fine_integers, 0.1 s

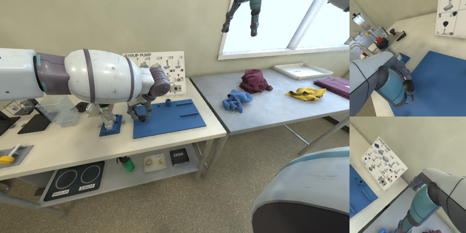R 601 -621 411, 0 0 -100, 100 0 0, 119, tips 21 -14 152, 30 130 154, 6 130 155. L 702 -148 50, 0 0 -100, -71 -70 0, 33, tips 22 -32 153, 33 -85 154, 9 -86 155. Base. Camera 221 -45 479, 62 -40 -68, -54 -84 0
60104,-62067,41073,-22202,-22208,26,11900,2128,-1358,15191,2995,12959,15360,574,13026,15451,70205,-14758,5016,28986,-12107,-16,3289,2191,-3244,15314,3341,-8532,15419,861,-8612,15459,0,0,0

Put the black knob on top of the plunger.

60051,-62044,41109,-22206,-22211,25,11900,2125,-1353,15192,2996,12954,15362,572,13023,15453,70475,-14334,9416,28999,-12107,-31,1838,2191,-4744,14914,3254,-7829,15254,861,-7712,15159,1,-16,-1
